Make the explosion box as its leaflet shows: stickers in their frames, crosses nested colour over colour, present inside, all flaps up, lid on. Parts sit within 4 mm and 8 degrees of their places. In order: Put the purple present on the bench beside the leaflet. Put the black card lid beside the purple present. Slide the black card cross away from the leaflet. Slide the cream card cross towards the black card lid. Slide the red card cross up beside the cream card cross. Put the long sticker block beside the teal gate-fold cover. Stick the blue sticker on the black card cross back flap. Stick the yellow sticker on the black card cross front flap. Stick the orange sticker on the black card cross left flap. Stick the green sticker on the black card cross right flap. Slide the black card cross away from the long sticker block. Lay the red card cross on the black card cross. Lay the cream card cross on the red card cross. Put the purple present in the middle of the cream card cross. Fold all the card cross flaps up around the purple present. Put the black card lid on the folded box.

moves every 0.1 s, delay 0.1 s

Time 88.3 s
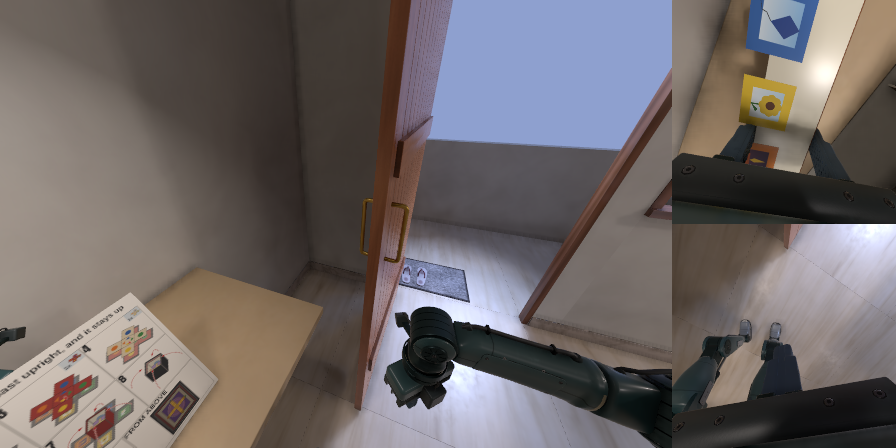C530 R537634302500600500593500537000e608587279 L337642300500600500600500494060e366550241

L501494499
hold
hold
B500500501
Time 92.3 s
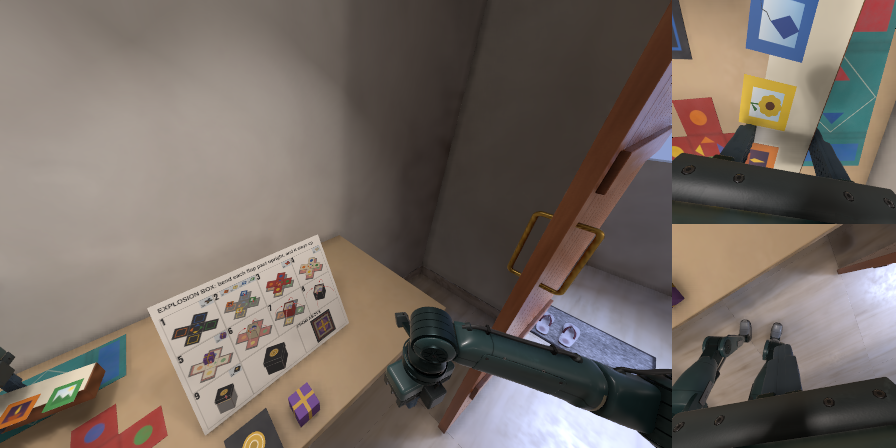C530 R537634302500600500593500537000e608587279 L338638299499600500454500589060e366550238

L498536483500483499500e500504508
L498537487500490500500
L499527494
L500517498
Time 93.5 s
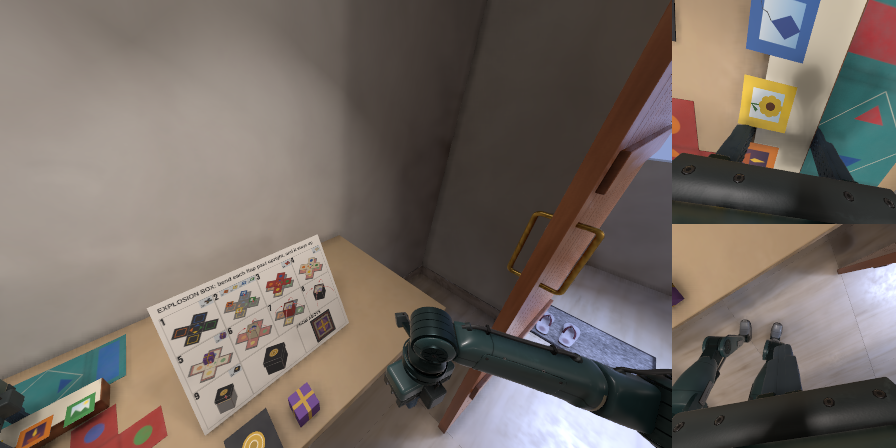C530 R537634302500600500593500537000e607587279 L337654294500600500436500577065e367554243

L500486500
L500483500
L500477500
L499465500
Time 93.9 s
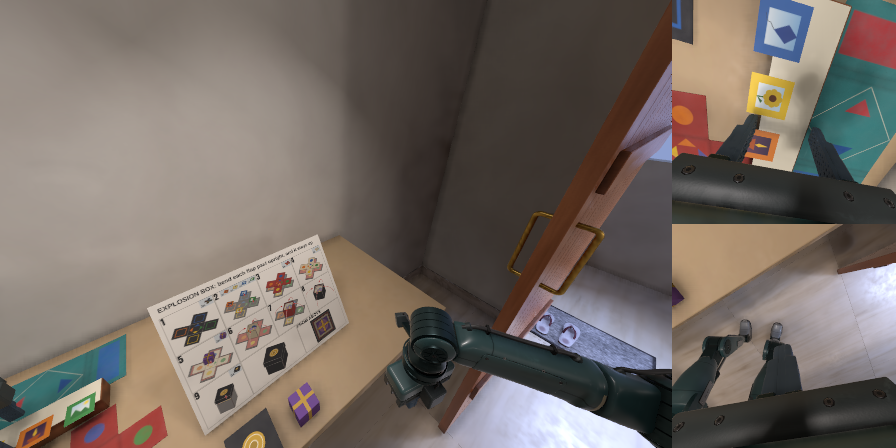C530 R537634302500600500593500537000e607587279 L337647294500600500436500577065e366551240

L499458500
L500472500
hold
hold
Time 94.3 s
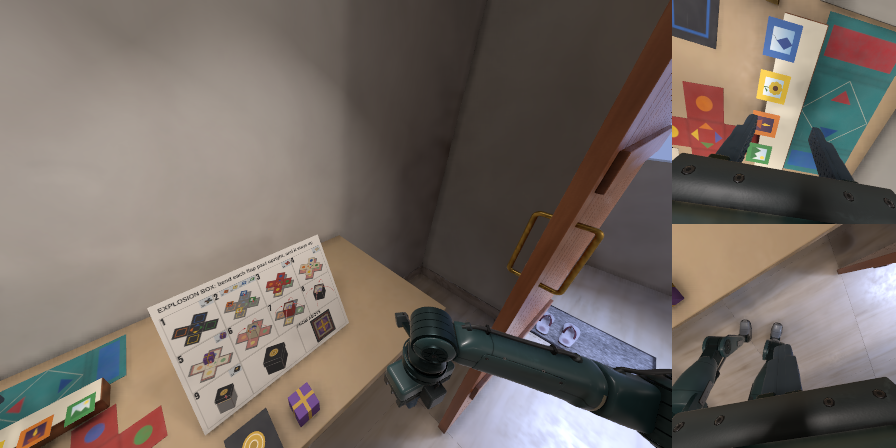C530 R537634303500600500593500537000e607587279 L336634294500600500436500577065e365548232

L500501500
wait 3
L501500501
hold
hold
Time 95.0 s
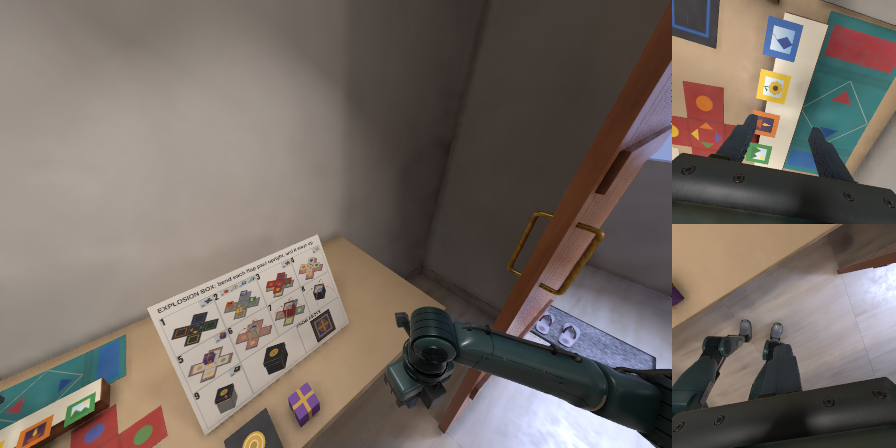C530 R537634302500600500593500537000e607587279 L337634294501600500436500577065e365548232

hold
L517498496500507500500
L535496493500515501500
L541494491500517501500
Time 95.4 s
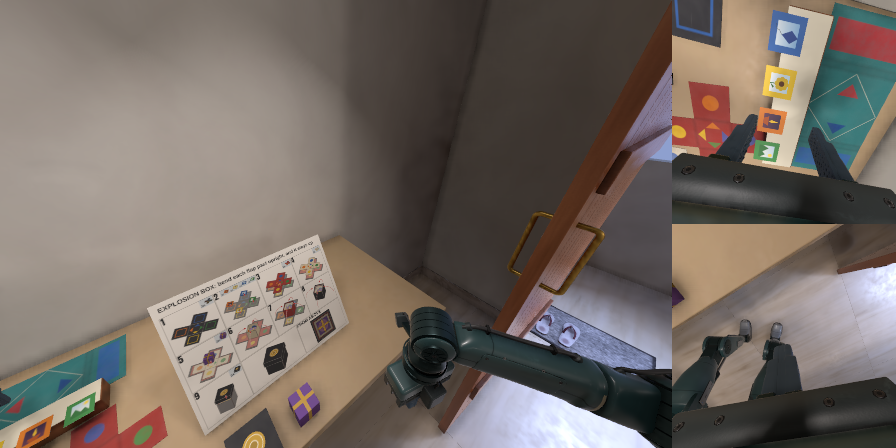C530 R537634302500600500593500537000e608587278 L342634293500600500442500581065e365548230

L541494491500517500500
L541495492500516499500
L541496492500516499500
L540496491500517500500
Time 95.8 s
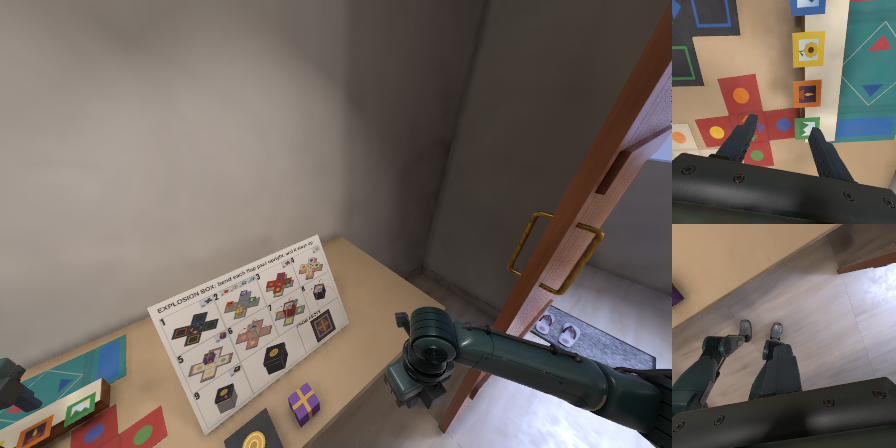C530 R537634302500600500593500537000e607587279 L360631290500600500464500593065e365547222

L541495491500517500500
L541495491500516499500e502501493
L541496492499516499500e502502496
L540496492499517500500e500501500
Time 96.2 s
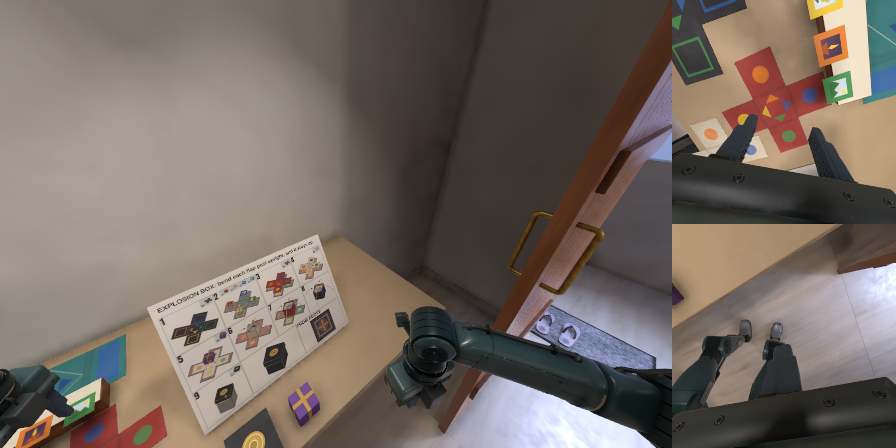C530 R537634302500600500593500537000e607586279 L378629286500600500489500599065e366546217

L540495492500517500500e500500502
L541496491500517500500
L538496492500515500500
L523497495500509499500
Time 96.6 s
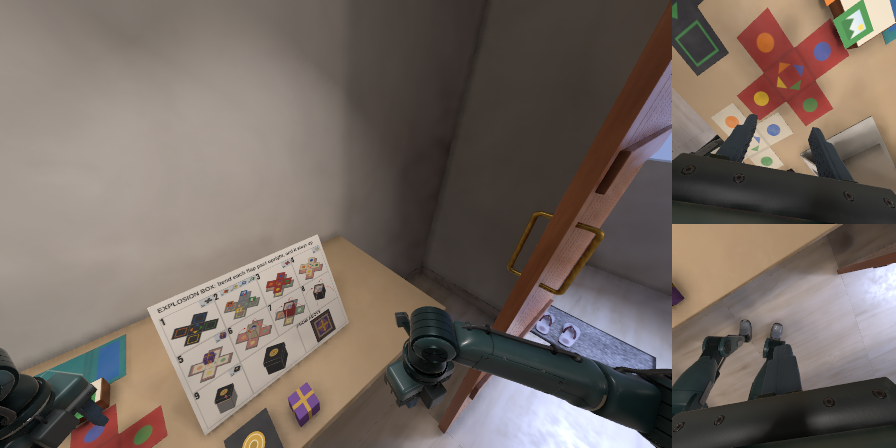C530 R537634303500600500593500537000e607587279 L396627282499600500515500599065e366547219

hold
L500500500
hold
hold
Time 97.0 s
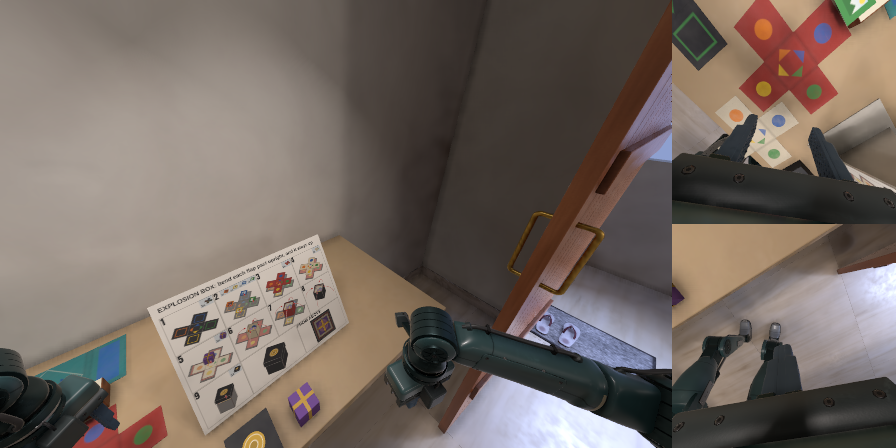C530 R537634302500600500593500537000e607587279 L400627282500600500520500598065e366547220

B500501501
L500500500 B499504502
B497507504
B496509506
B496511508
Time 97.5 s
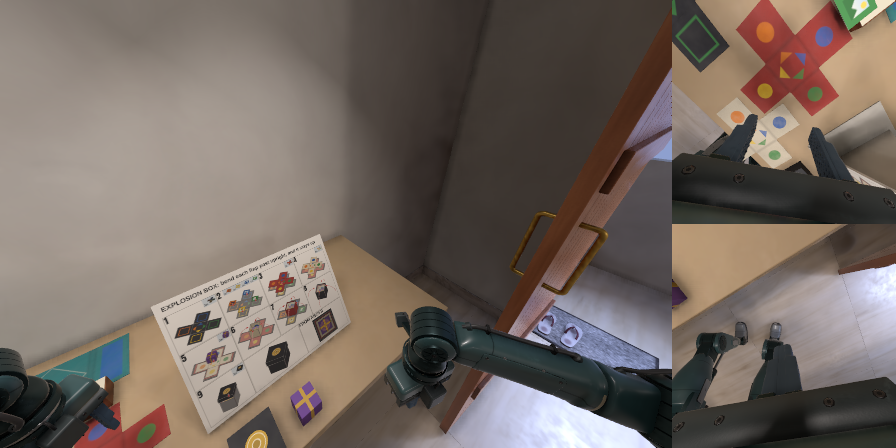C530 R537634302500600500593500537000e607587278 L400627282500600500520500598065e365547220

B495514510
B493517512
B492520514
B492522515
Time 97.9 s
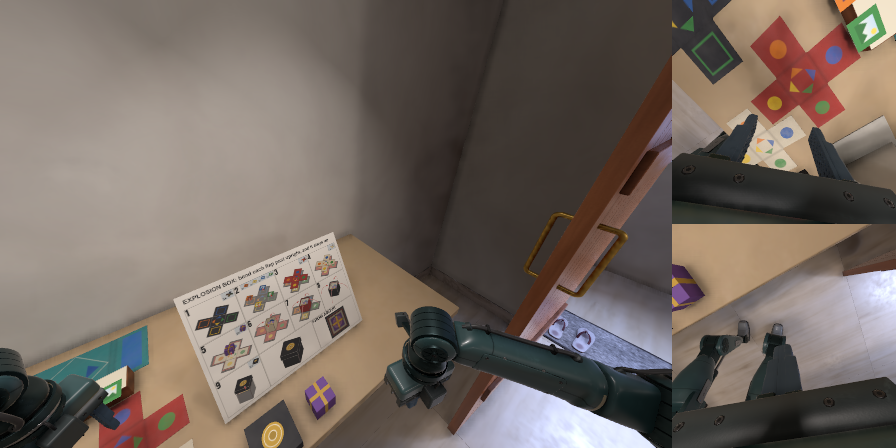C530 R537634302500600500593500537000e607586278 L400627282500600500520500598065e365547220

B491523516
B490525518
B489528519
B489530520
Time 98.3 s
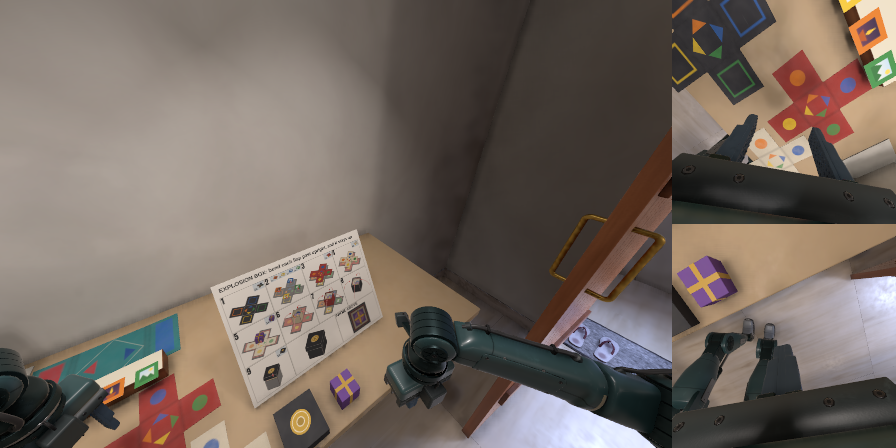C530 R537634302500600500593500537000e607587278 L400627282500600500520500598065e365547220

B488531522
B487532523
B486534524
B486535524
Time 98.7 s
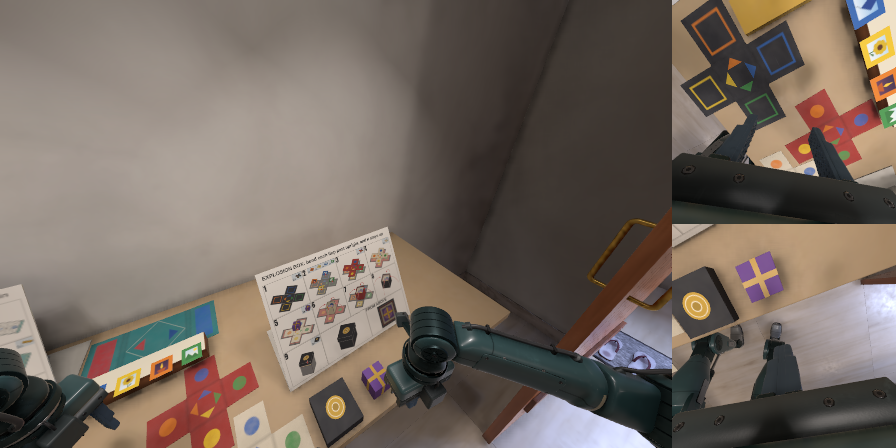C530 R537634302500600500593500537000e607587278 L400627282500600500520500598065e366547220

B486536525
B485537526
B485538527
B485539527
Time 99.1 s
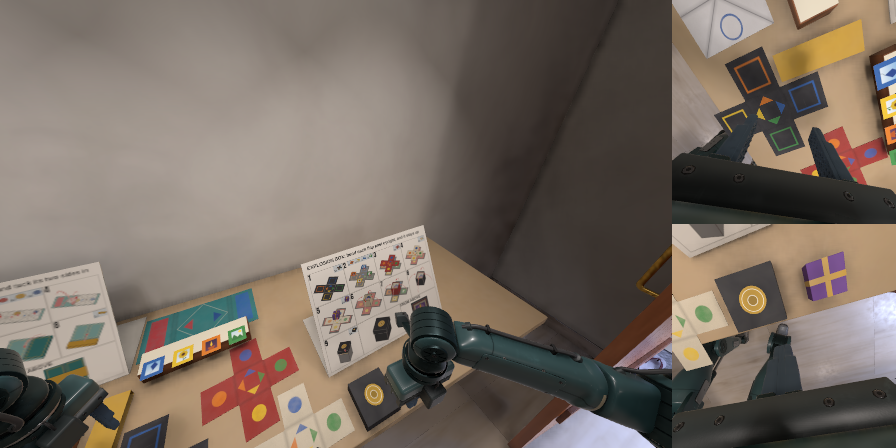C530 R537634302500600500593500537000e607587278 L400627282500600500520500598065e366547220

B485539527
B484539527
B484539527
B484538527
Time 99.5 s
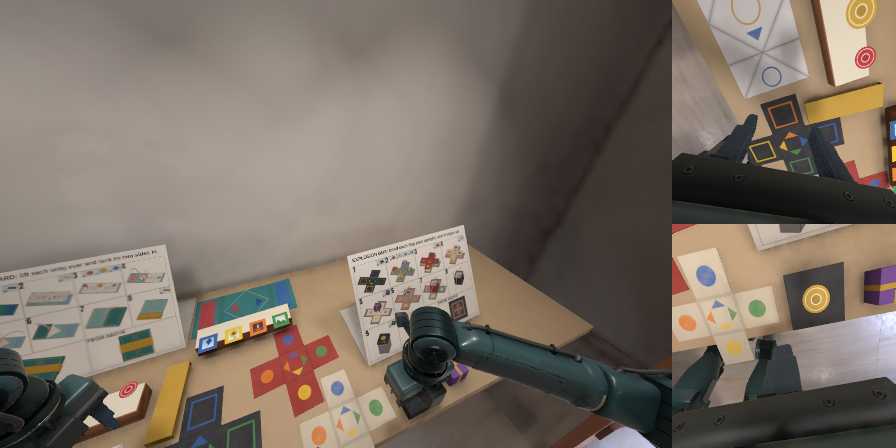C530 R537634302500600500593500537000e607587278 L400627282500600500520500598065e366547220

B485538526
B485538526
B486537526
B486536525
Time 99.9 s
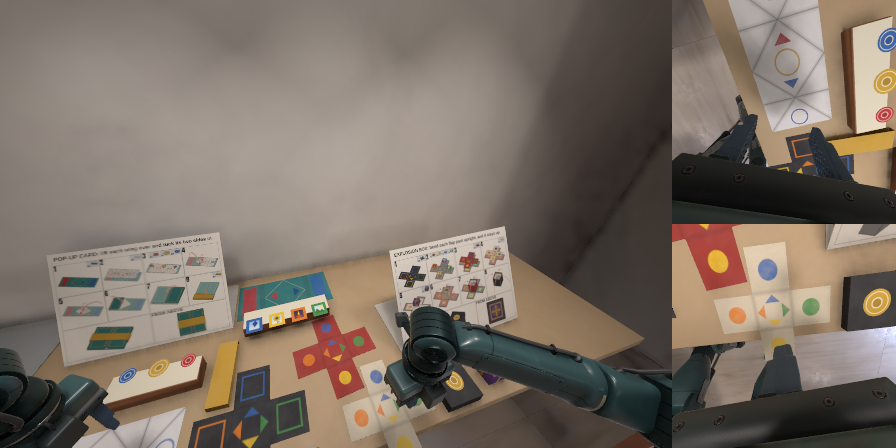C530 R537634302500600500593500537000e607587279 L400627282500600500520500598065e366547220

B486535524
B486533523
B487532522
B488531522
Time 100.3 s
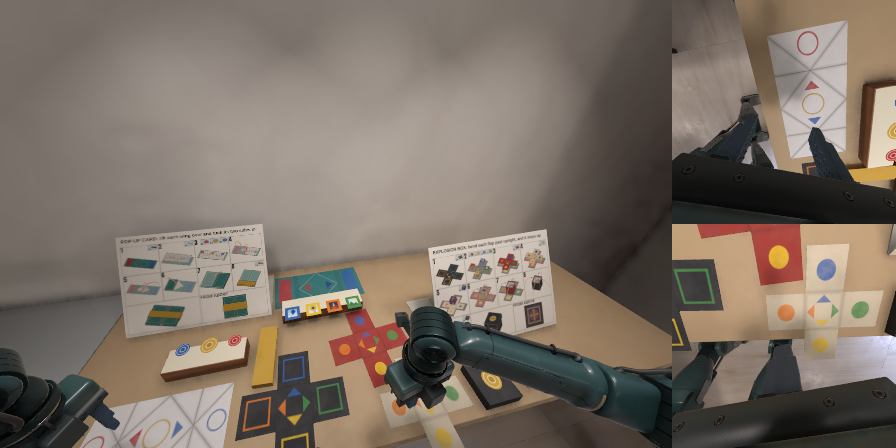C530 R537634302500600500593500537000e608587279 L400627282500600500520500598065e366547220

B489529521
B490527519
B490525517
B491523516
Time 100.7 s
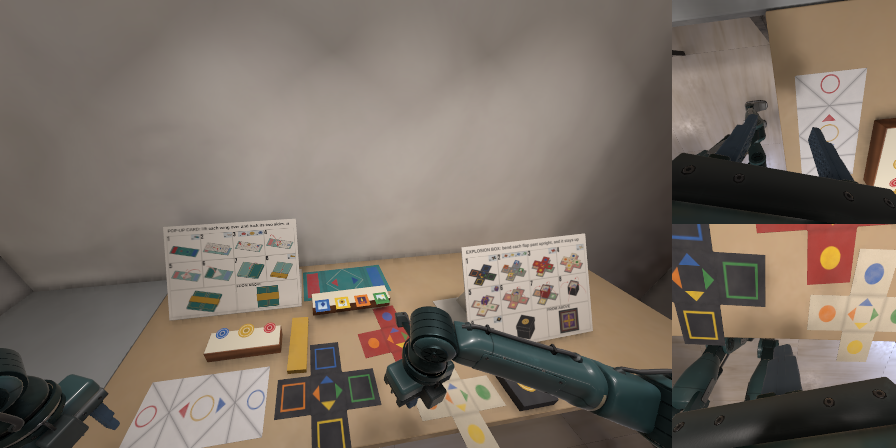C530 R537634302500600500593500537000e608587279 L400627282500600500520500598065e366547220

B492521514
B493518512
B494515511
B495513510
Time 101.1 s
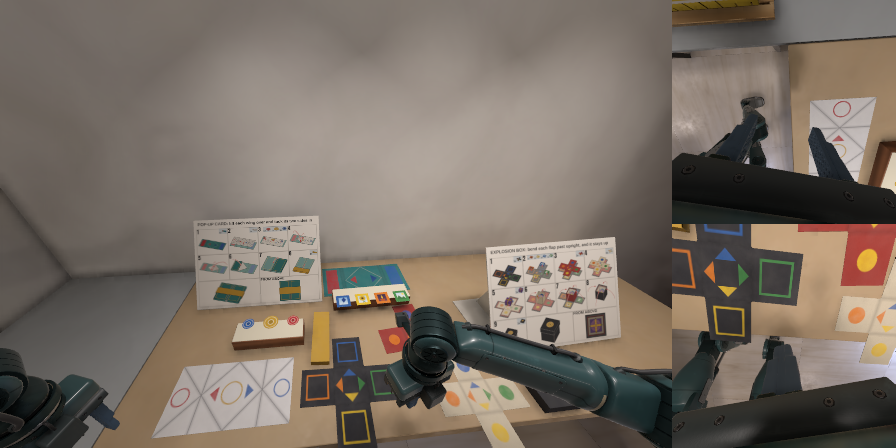C530 R537634302500600500593500537000e608587279 L400627282500600500520500598065e366547220

B496511508
B497509506
B498506504
hold
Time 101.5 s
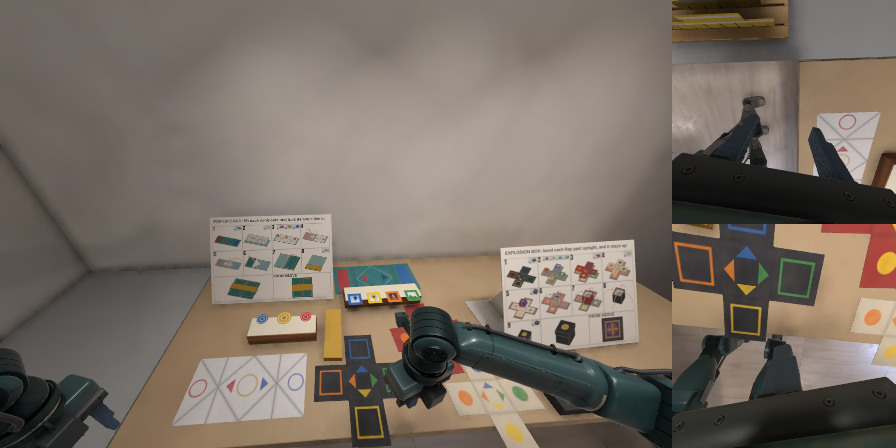C530 R537634302500600500593500537000e608587279 L400627282500600500520500598065e366547220

hold
hold
R497501513504494500522
R493502525508487500500
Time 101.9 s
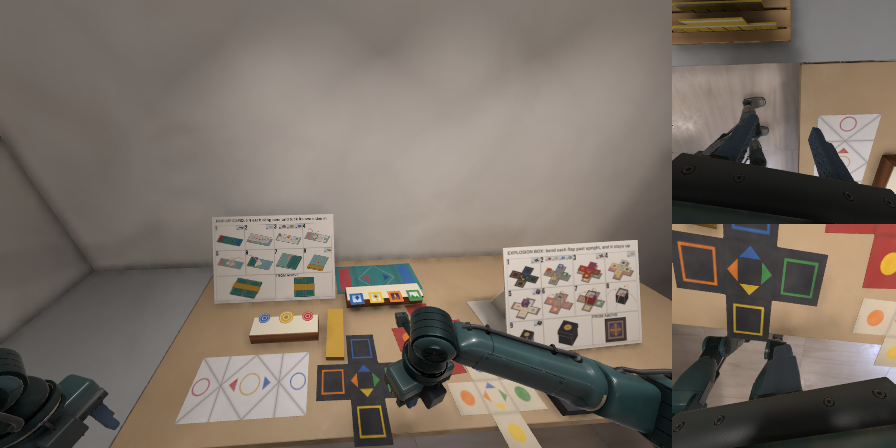C530 R537634302500600500593500537000e607587279 L400627282500600500520500598065e365547220

R492502529510485500500
R493502529510485499500
R492502529510485498500
R492501529511486498500
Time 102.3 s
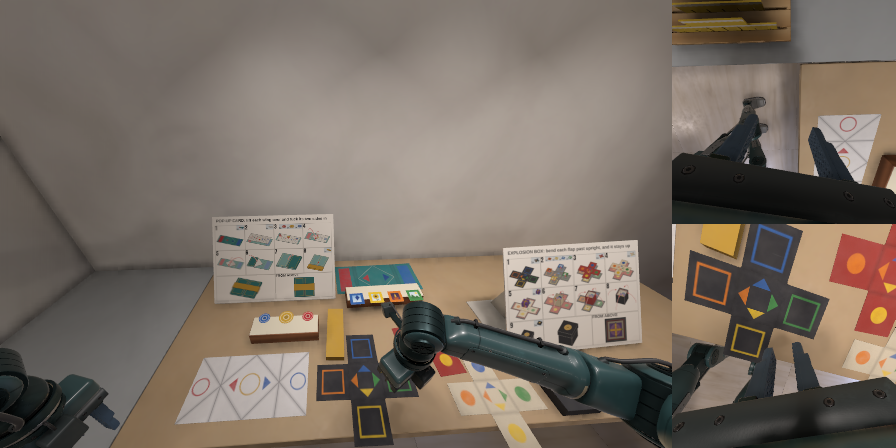C530 R534635314499599513583493555022e605586282 L400627282500600500520500598065e366547220

R492501529510486498500
R493501530510485497500
R493502529511485497500
R492501528511486496500
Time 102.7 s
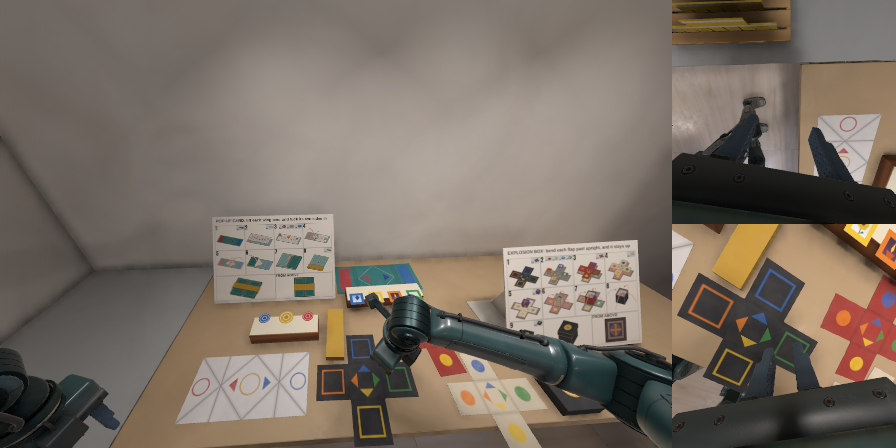C530 R531636327499596528568480570022e602585286 L400627282500600500520500598065e366547220

R492501528510487495500
R492501529510487495500
R493501529511486495500
R493501529511487494500
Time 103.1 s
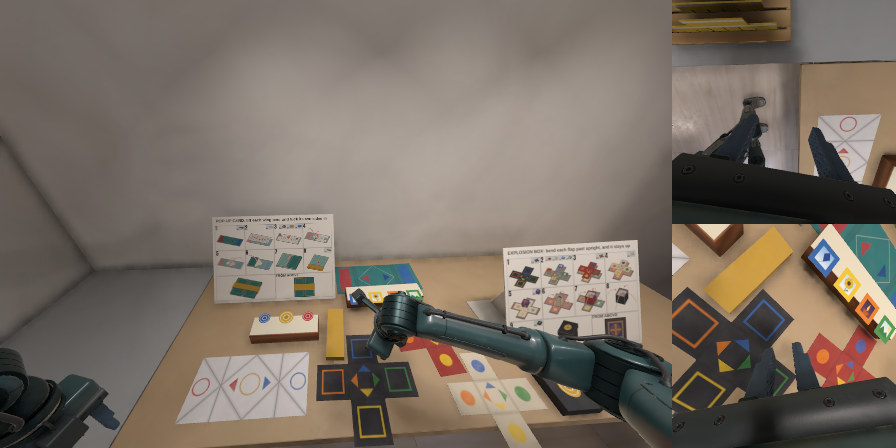C530 R527637340498590543551464579022e598584289 L400627282500600500520500598065e366547220

R492501528510488493500
R492501528510488493500e491495510
R493502529511487493500
R493502529511488492500
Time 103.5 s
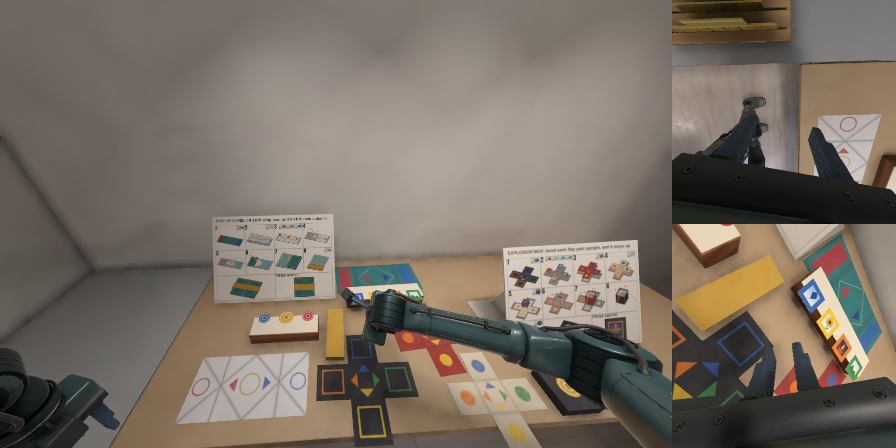C530 R524637353497583556530448580022e594583293 L400627282500600500520500598065e366547220

R493503528510489492500
R492504528510489491500
R493506528511489490500
R493506526511490491500
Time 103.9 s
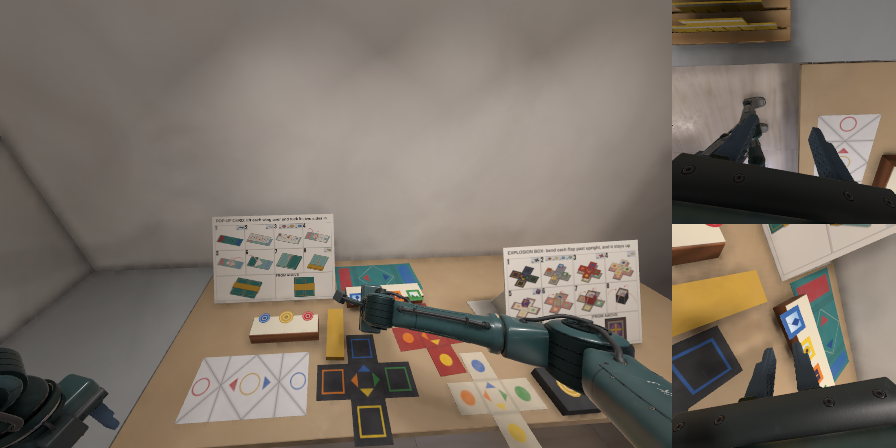C530 R521639366496574568509433574022e589583297 L400626282500600500520500598065e366547220

R496503516506494495500
hold
R500500500
hold
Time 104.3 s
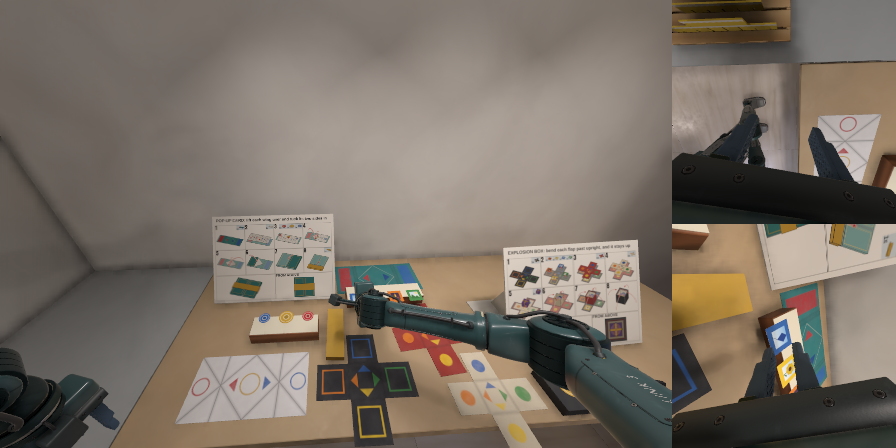C530 R519640373495567574496426567022e585583298 L400626282500600500520500598065e366547220

R500503500
R499513503501499500500
R498523507
R499520510
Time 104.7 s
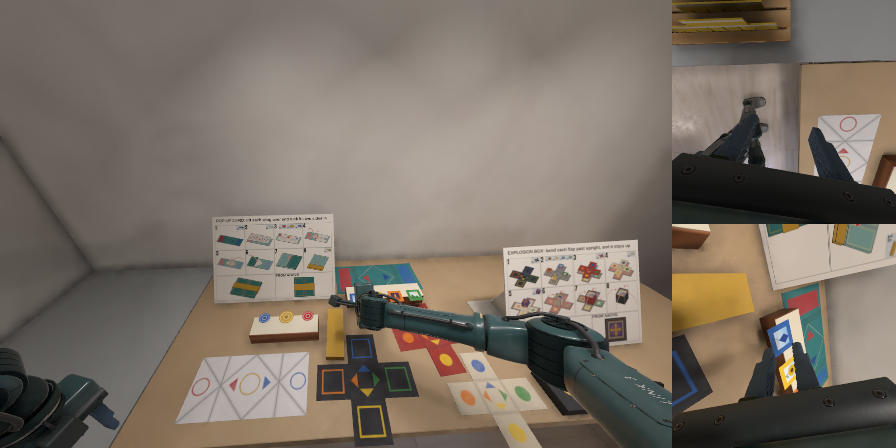C530 R519643374495567574495426567022e584584298 L400626282500600500520500598065e366547220

R499512511
R499506510
R499502508
hold
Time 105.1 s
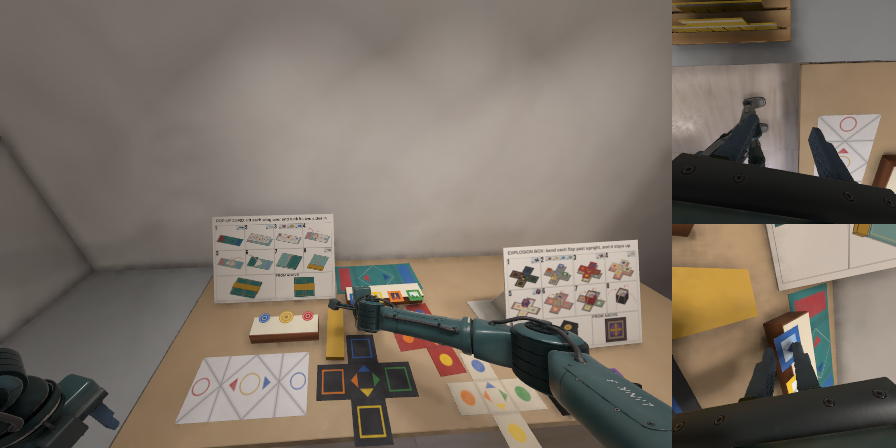C530 R518649378495567574495425566022e579587298 L400626282500600500520500598065e366547220

R500500501500500500478
R501499498
R501499497
hold
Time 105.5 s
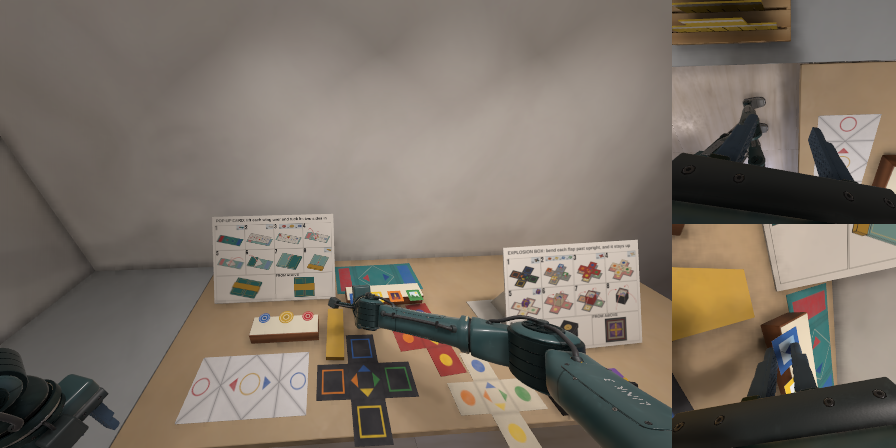C530 R518649379495567574495425566013e579586298 L400626282500600500520500598065e366547220

R500500500500500499500
R499501499500500492500
R499501499501499486500e485495508
R499501499501499489500
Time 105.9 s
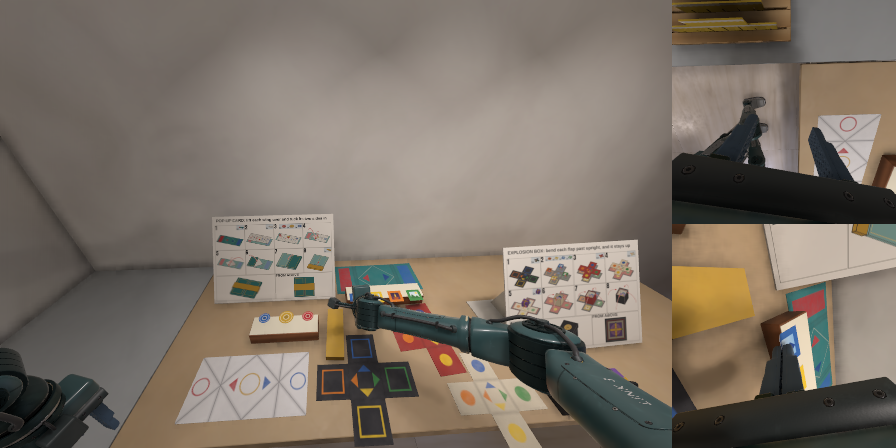C530 R518649378498567575492425566001e578586299 L400626282500600500520500598065e365547220

hold
R500497500500500501500
R501494501499500503500
R501492501499500504500
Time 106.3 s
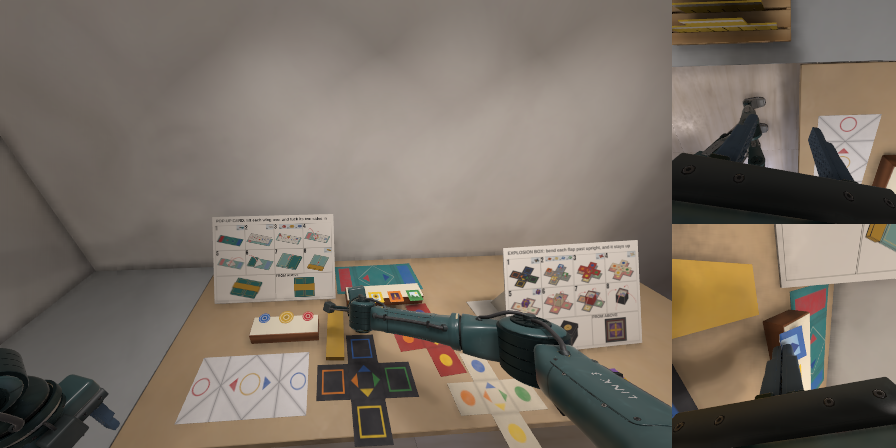C530 R518649378503566575486426566000e576585300 L400627282500600500520500598065e366547220

R500493500500500504500
R500496499500500503500
R500499500
hold
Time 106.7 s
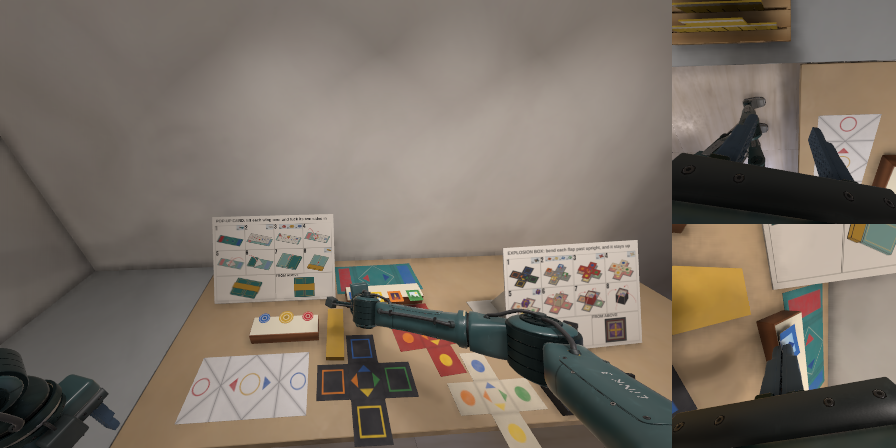C530 R518646378499566575490426566000e579584300 L400627282500600500520500598065e366547220

hold
R500486494498502503500
R501473489497505506500
R501478489495509508500
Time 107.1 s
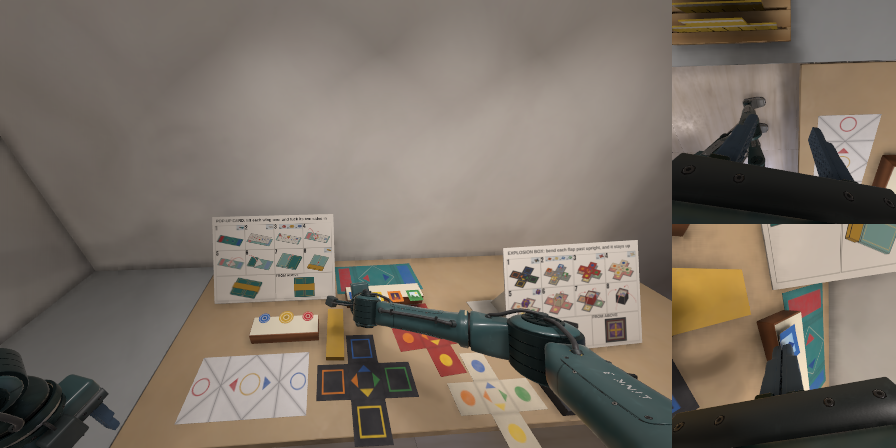C530 R518644377499567574492426567000e580584300 L400627282500600500520500598065e366547220

R500491492493511511500
R500498493493512512500
R501499493493513511500
R500500493493513511500
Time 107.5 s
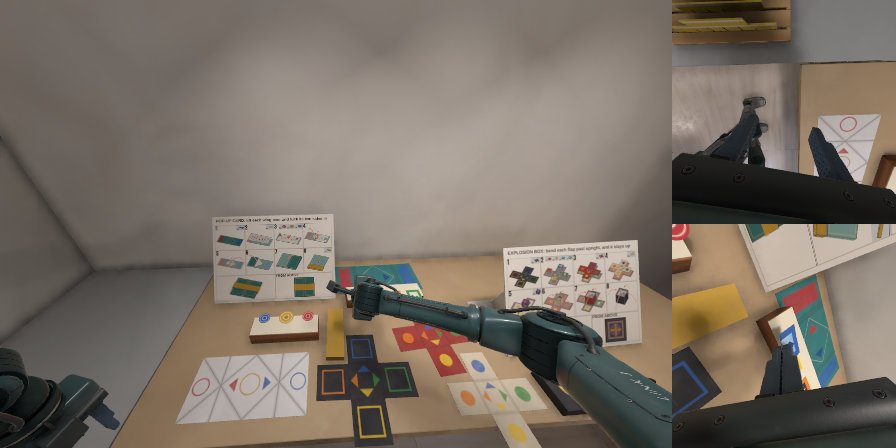C530 R518638373499573568514433573000e583583299 L400627282500600500520500598065e366547220

R499501493493513511500
R500501494493513510500
R500501494492514510500
R500502493492514509500
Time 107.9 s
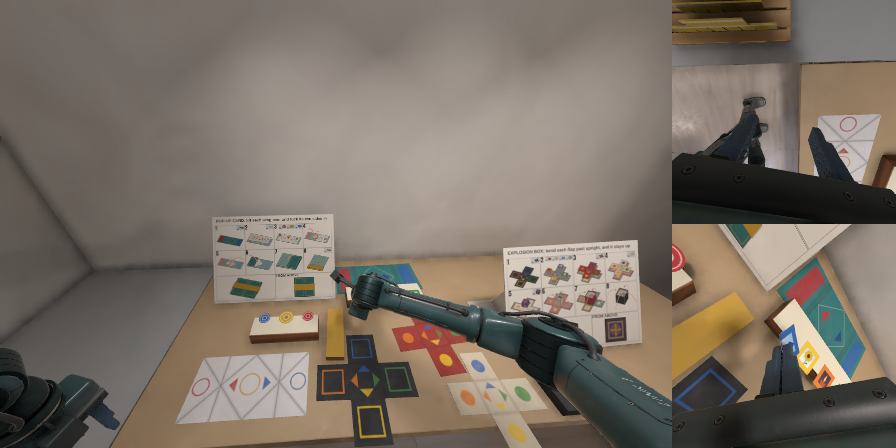C530 R518638370499580560539445574000e582585298 L400627282500600500520500598065e366547220

R500502493493514509500e497502500
R500502494493515509500e498501500
R500501495493515508500
R500501494493515508500
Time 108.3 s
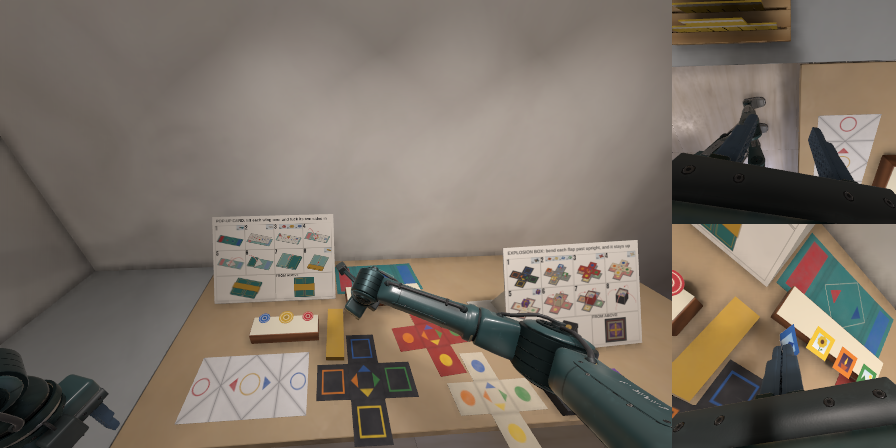C530 R518639367499587550562461568000e581586298 L400627282500600500520500598065e366547220

R500502493493515508500
R500502493493515507500
R500501494493515506500
R501501494493516506500
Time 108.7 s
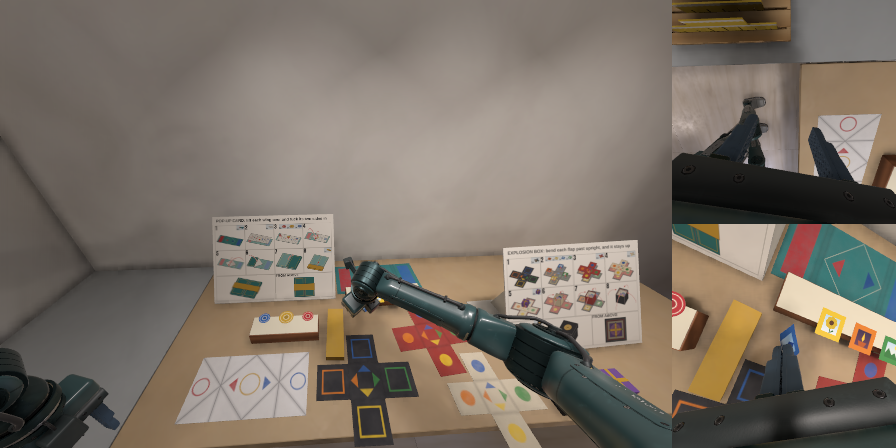C530 R518639364499592540580476555000e578588298 L400627282500600500520500598065e366547220

R501502493493516506500
R500501493493516505500
R500501494493516505500
R500501494493516504500
